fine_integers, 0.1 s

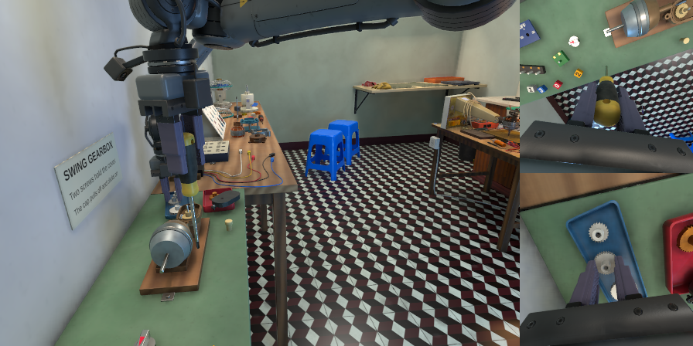R 387 -153 28, 0 0 -100, -100 -5 0, 26. L 230 266 270, -1 0 -100, -46 -89 0, 30. Base. Camera 120 704 409, 1 -94 -35, -100 1 -4
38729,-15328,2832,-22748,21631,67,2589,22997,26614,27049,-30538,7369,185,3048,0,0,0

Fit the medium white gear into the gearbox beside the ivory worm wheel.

38737,-15362,2867,-22735,21626,51,0,23000,26615,27059,-30538,7369,184,28,6,-4,-2
